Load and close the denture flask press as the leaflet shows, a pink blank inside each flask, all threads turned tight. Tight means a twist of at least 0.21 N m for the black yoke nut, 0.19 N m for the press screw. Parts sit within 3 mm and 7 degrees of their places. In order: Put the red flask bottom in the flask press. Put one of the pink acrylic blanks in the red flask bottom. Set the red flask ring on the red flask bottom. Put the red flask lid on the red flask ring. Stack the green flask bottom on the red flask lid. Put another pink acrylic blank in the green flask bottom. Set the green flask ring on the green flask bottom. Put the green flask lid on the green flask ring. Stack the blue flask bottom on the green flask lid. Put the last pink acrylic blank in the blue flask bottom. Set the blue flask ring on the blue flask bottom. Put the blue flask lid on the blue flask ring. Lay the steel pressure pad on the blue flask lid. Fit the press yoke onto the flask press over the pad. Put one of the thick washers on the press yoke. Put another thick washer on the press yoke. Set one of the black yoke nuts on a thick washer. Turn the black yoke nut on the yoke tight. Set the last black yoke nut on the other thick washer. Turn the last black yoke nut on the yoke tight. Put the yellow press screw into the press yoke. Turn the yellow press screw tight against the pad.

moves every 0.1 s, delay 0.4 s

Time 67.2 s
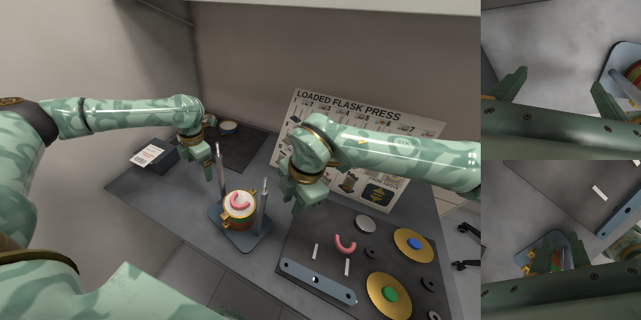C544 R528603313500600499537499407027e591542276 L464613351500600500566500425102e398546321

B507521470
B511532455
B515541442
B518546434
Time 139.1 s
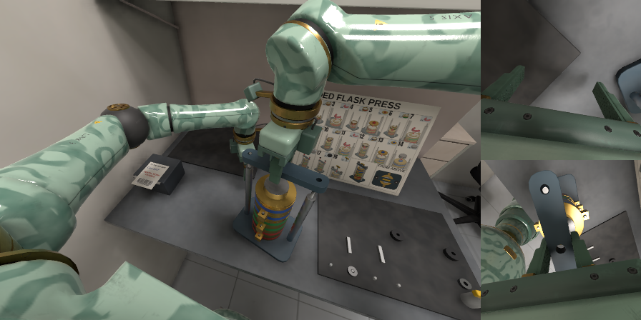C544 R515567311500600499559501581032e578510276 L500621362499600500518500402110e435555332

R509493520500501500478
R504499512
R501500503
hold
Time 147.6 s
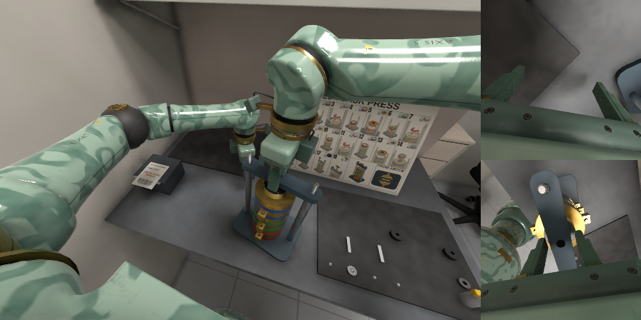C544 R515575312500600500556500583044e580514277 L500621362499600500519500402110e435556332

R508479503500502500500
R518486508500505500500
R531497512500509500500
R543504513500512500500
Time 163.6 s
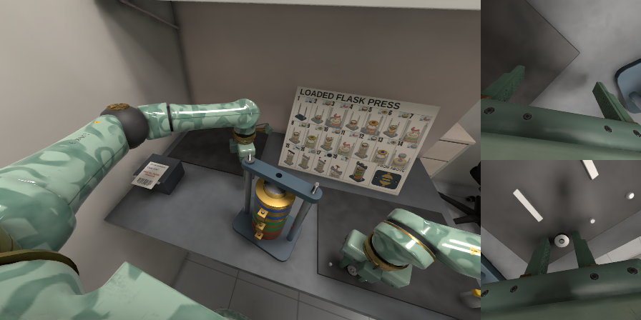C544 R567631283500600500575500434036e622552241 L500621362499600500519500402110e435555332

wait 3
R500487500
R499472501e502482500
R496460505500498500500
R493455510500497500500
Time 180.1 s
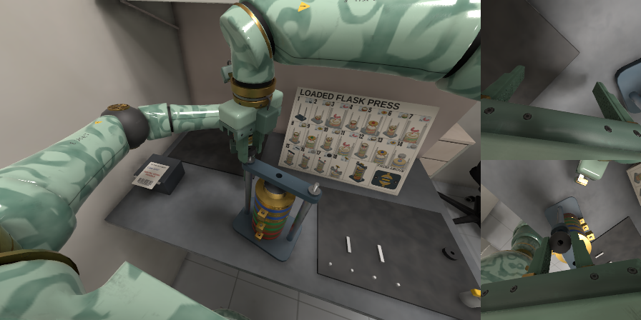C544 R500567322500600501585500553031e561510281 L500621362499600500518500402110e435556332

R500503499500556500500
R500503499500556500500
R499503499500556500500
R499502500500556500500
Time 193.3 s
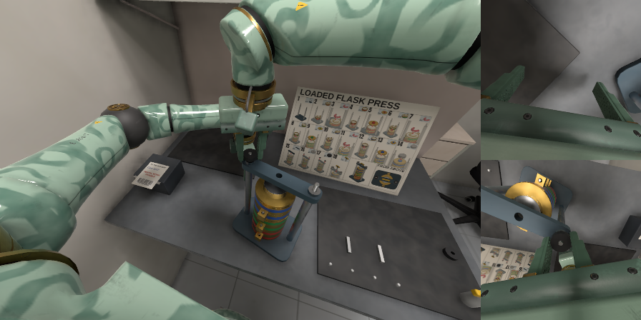C544 R500567322500600500400500494029e560507280 L500621362499600500519500402110e435556332

R500500499501556500500
R500500499501556500500
R500499499501556500500
R500499499501556501500
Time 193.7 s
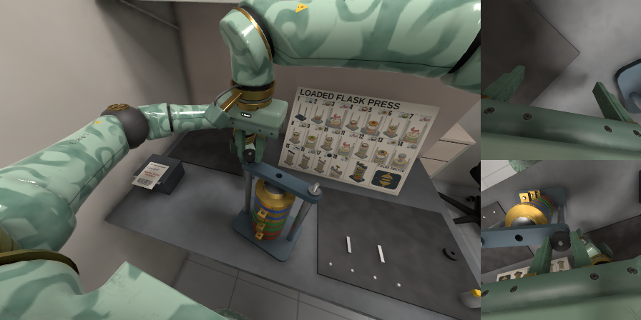C544 R500568322500600500420500560029e560508280 L500621362499600500519500402110e435556332

R500499499501556501500
R500499499502556500500
R500499499502556500500
R500499499502556500500
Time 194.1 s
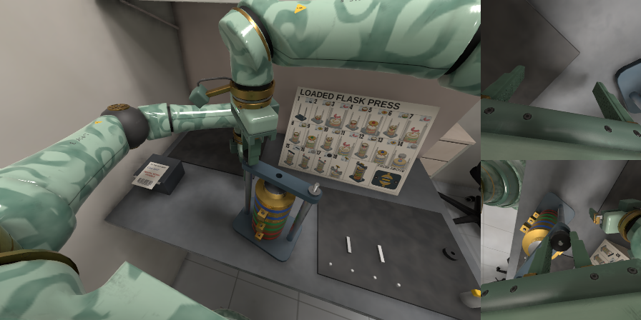C544 R500568322500600500490500600029e560509280 L500621362499600500519500402110e435556332

R500499499502556500500e502505502
R500499499502556500500
R500499499501556500500
R500499499501556500500
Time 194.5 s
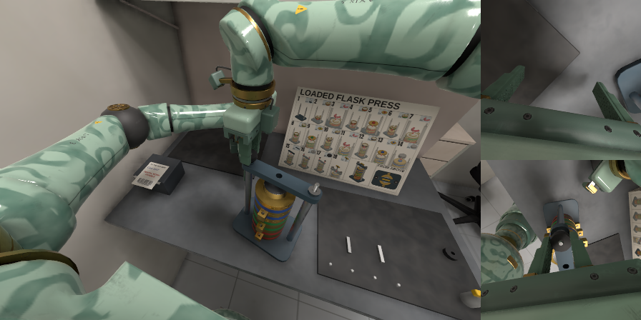C544 R500568322500600500566500575029e560509280 L500621362499600500518500402110e435556332

R500499499501556500500
R500499499501556500500
R500499499501555500500
R500499499501555500500
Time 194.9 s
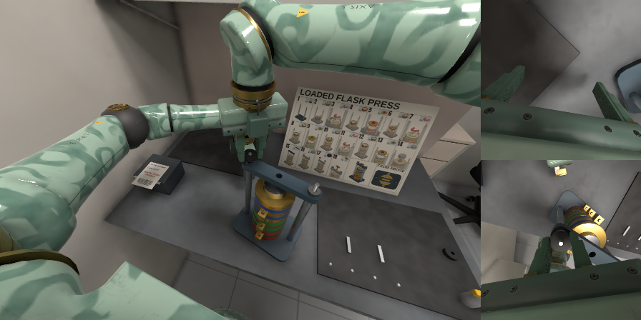C544 R500568322500600500600500502029e561512281 L500621362499600500519500402110e435556332

R500499499501556500500
R500499499501557500500e502507502
R500499499502556500500
R500499499502556500500
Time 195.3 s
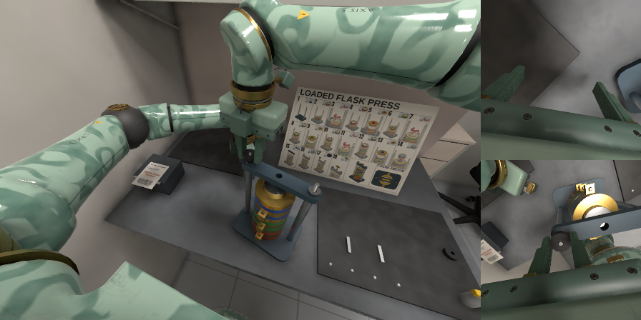C544 R500568322500600500570500428029e562513282 L500621362499600500519500402110e435556332

R499499499501556500500
R499499499501556501500
R499499499502556501500
R499499499502552500500
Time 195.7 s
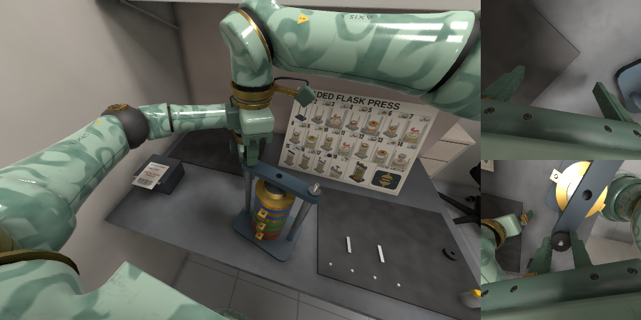C544 R501568322500600500494500400029e562516282 L500621362499600500519500402110e435556332

R499499499501533500500
hold
hold
hold
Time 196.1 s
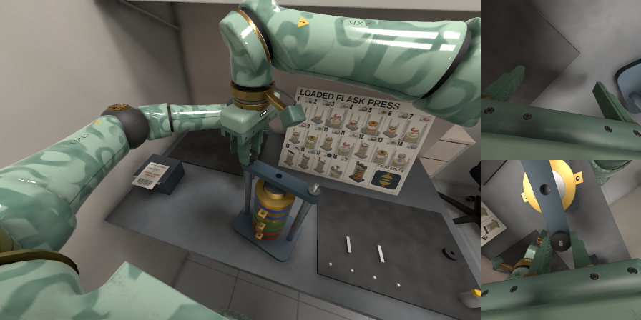C544 R500568322500600500424500435029e562518283 L500621362499600500518500402110e435556332

R499499499501500500511
hold
hold
hold
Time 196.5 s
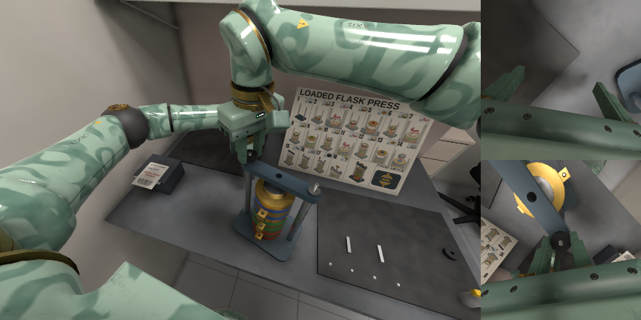C544 R500568322500600500417500444029e562519283 L500621362499600500518500402110e435556332

R501499500500487500500
R501499500499465500500
R500500499499450499500
R499500499499445499500
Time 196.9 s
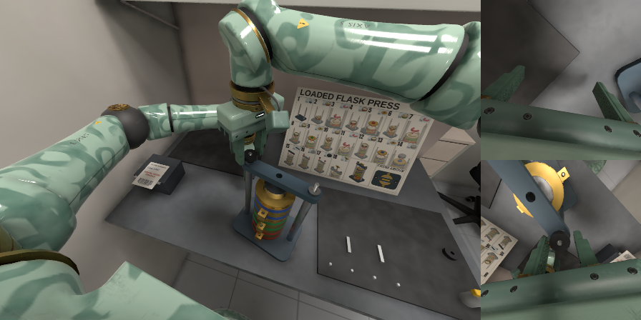C544 R500568322500600500417500444040e562518283 L500621362499600500519500402110e435556332

R500499499500445500500
R500499500499444500500
R501499500499444499500
R500500499500444499500e500497499
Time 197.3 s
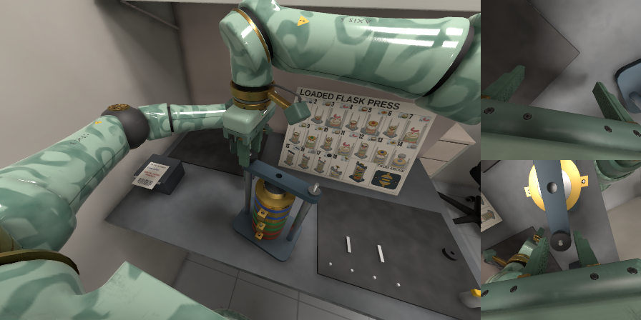C544 R500568322500600500467500406040e562516283 L500621362499600500519500402110e435556332

R500500499500444500500
R500499499499444500500
R500499499499445500500
R500499500499445500500
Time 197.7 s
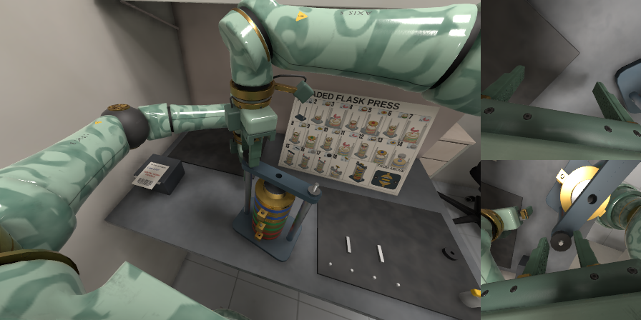C544 R500568322500600500547500412040e562514282 L500621362499600500519500402110e435556332

R500500500499444499500
R500500500500444499500
R500499499500444500500
R500499499499444500500
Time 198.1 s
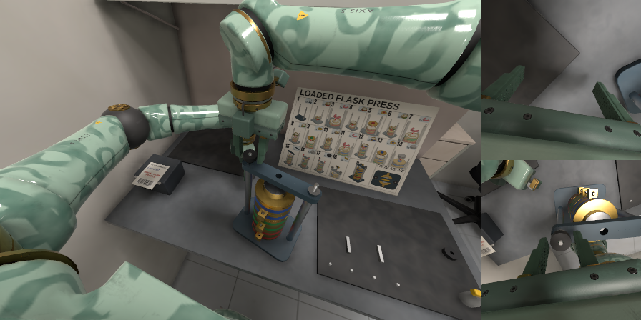C544 R500568322500600500596500474040e561512281 L500622362499600500519500402110e435556332

R500499499499445500500
R500500500499445500500
R500500500499444500500
R500499499499444500500
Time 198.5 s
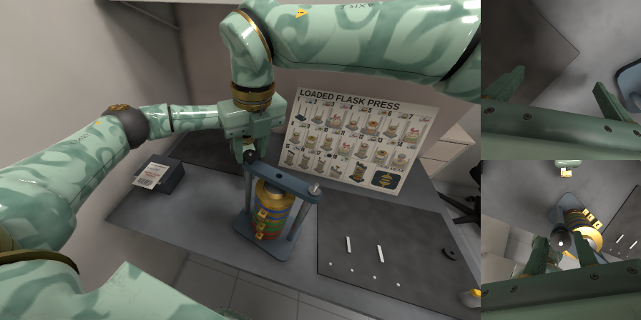C544 R500568322500600500585500553040e561510281 L500622362499600500518500402110e435556332

R500499499500444500500
R500499499500444500500
R500500500499444500500
R500500500499444499500e499501500
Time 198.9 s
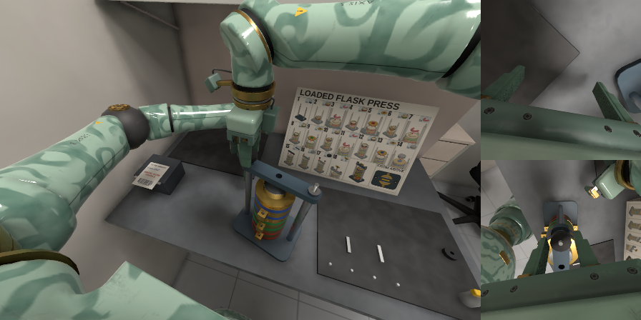C544 R500568322500600500519500598040e560509280 L500622362499600500519500402110e435556332

R500500499500444499500
R500499499500444500500
R500499499499444500500
R500500499499444499500
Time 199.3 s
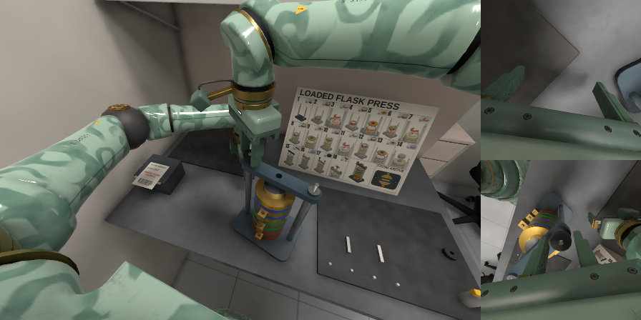C544 R500568322500600500441500581040e560508280 L500621362499600500518500402110e435556332

R500500500499457499500
R500499500500479500500
R500499499500494500500
R500499499
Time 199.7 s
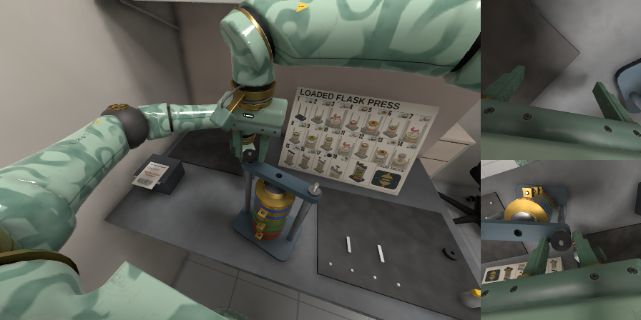C544 R500568322500600500401500511040e560508280 L500621362499600500519500402110e435556332

R499499499500501500481
hold
R500500500
hold
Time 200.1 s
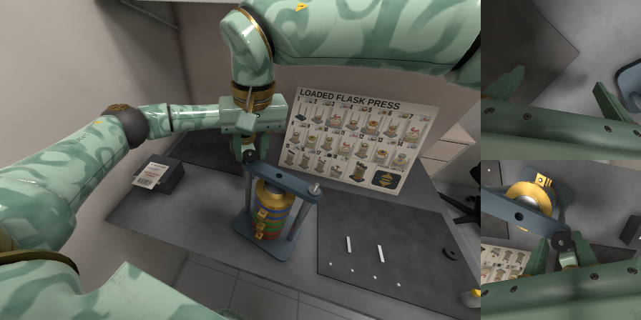C544 R500568322500600500400500492040e560507280 L500621362499600500519500402110e435556332

R500500500500512500500
R500500500500534500500
R500500500501550500500
R500500500501555500500
R500500500501556501500
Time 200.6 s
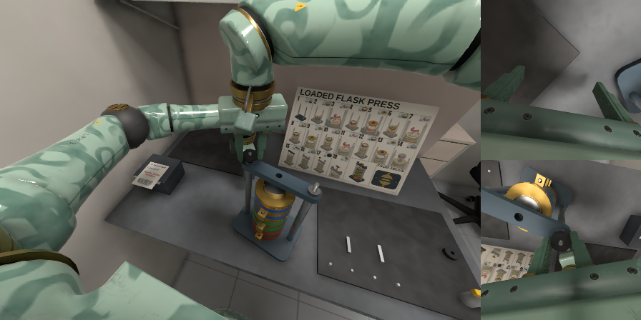C544 R500568322500600500400500494031e560507280 L500621362499600500518500402110e435556332

R500500500501556501500
R500500500502556500500e503504501
R500499500502555500500
R500499499502555501500
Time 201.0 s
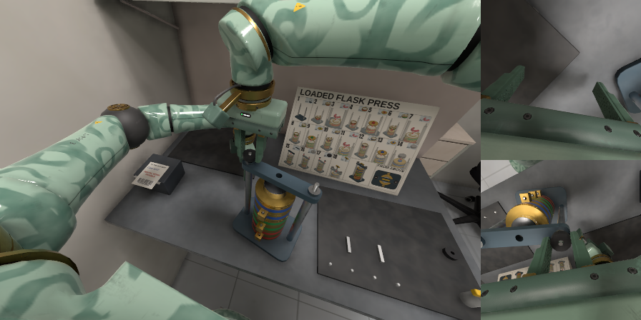C544 R500568322500600500421501561031e560508280 L500621362499600500518500402110e435556332

R500499499501556501500
R500499499501556500500
R500499499501556500500
R500499499501556500500
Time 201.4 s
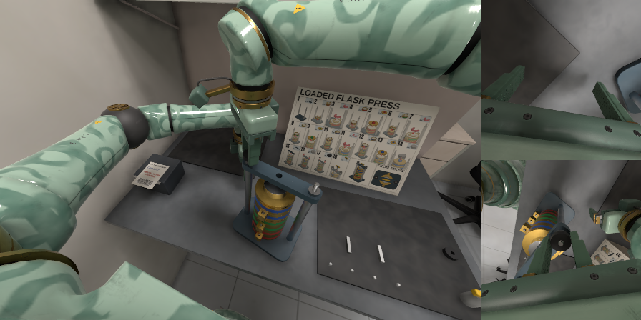C544 R500568322500600500490500600031e560509280 L500621362499600500518500402110e435556332

R500499499502555500500
R500499499502556500500
R500499499501556500500e501505502
R500499499501556500500
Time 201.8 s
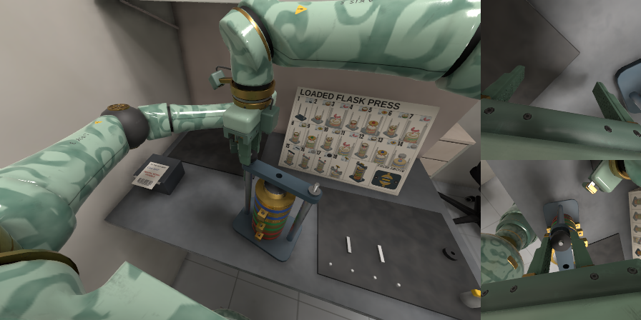C544 R500568322500600499567501575031e561510280 L500621362499600500518500402110e435556332

R500499499501556500500
R500499499501555500500
R500499499501555500500
R500499499501556500500
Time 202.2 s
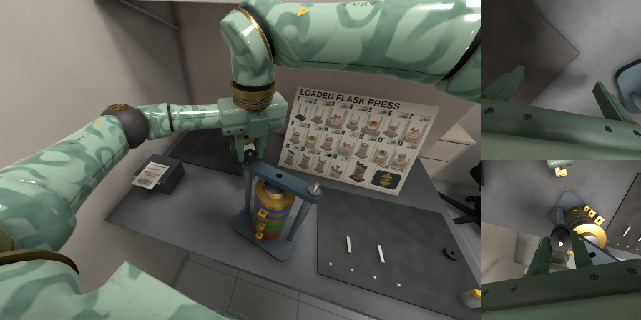C544 R500568322500600500600500502031e561511281 L500621362499600500518500402110e435556332

R499499499501556501500
R499499499501556501500
R499499499501556501500e502509503
R499499499501556501500
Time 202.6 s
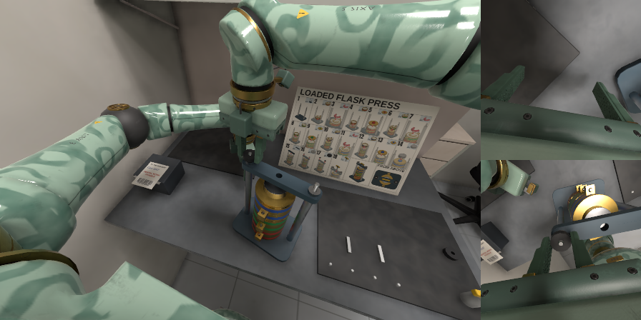C544 R500568322500600500570500428031e561513281 L500621362499600500519500402110e435556332

R499499499501556501500
R499499499502555501500
R499499499502555501500
R499499500501544500500
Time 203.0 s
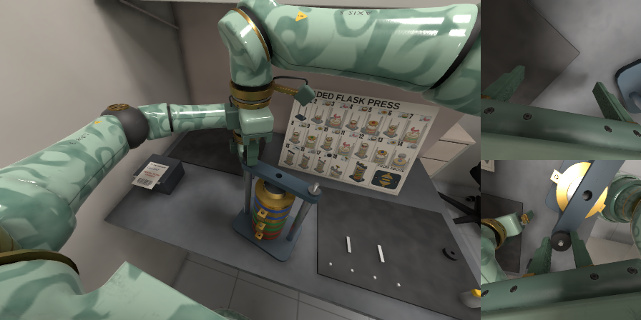C544 R500568322501600500495500400031e562516282 L500621362499600500519500402110e435556332

R499499500501522500500
hold
hold
R499499500500500500510
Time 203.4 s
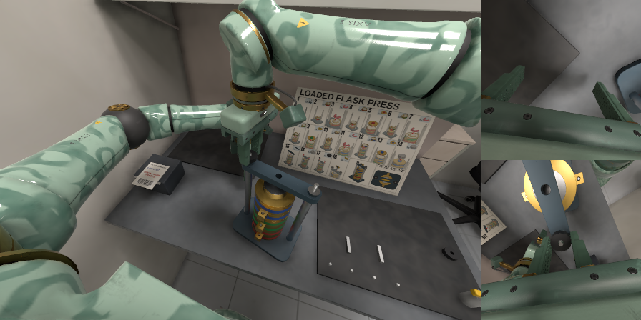C544 R500568322500600500425500434031e562518283 L500622362499600500518500402110e435556332

hold
hold
hold
R501500499501496500500
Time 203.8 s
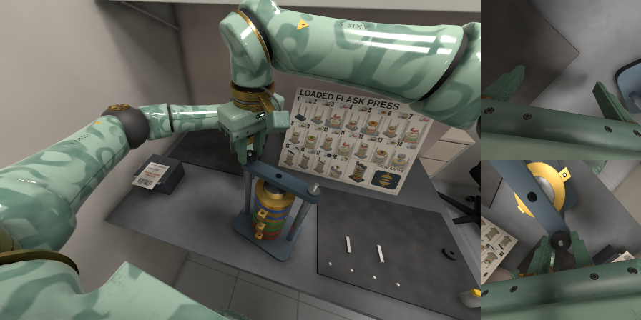C544 R500568322500600500418500443031e562519283 L500622362499600500518500402110e435556332

R501500499500477500500
R500499499499456500500
R500499499499446499500
R500499500500444499500
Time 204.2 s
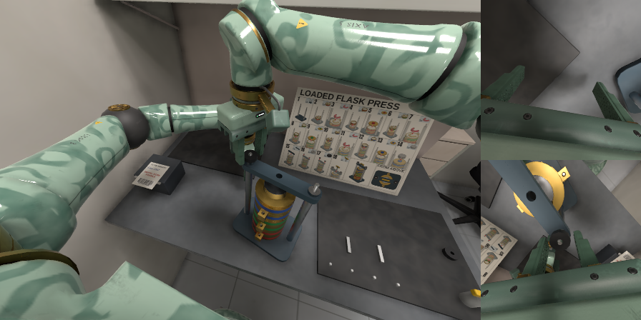C544 R500568322500600500418500443041e562518283 L500622362499600500519500402110e435556332

R500500499499444500500
R500499499499444500500
R500499500500445500500
R500499500500444500500
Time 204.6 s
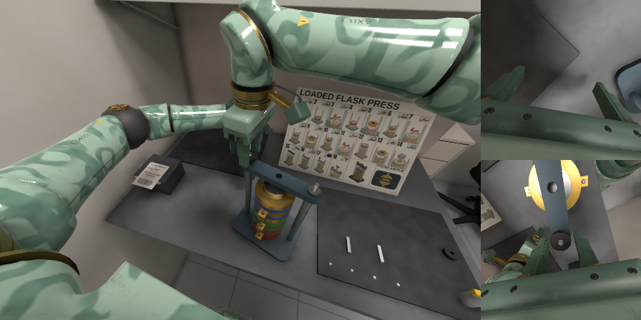C544 R500568322500600500467500405041e562516283 L500622362499600500519500402110e435556332

R500500499499444499500
R500500499499444499500
R499499499499444500500
R500499500500445500500
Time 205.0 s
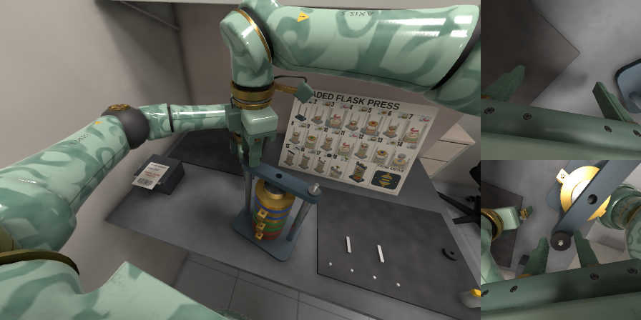C544 R500568322500600500547500412041e562513282 L500622362499600500519500402110e435556332

R500500500500445500500e500500500
R500500499499444500500
R500499499499444499500
R500499500500444499500
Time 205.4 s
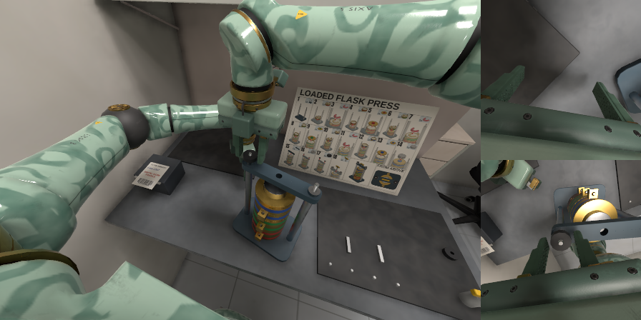C544 R500568322500600500597500475041e561511281 L500622362499600500519500402110e435556332

R500499499499444500500
R500499499499444500500
R500500500499444500500
R500500500499444500500
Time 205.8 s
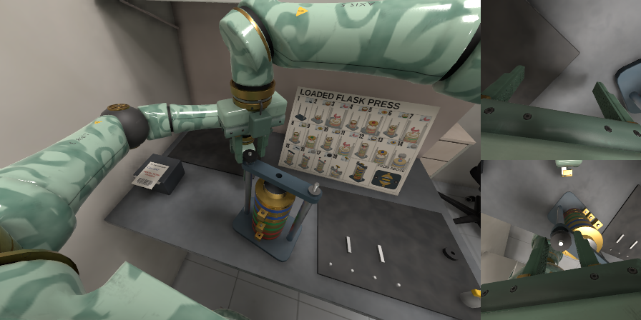C544 R500567322501600500584499553041e560510281 L500621362499600500518500402110e435556332

R500499499500444500500
R500499499500445500500
R500500499499445500500
R500500499499444499500
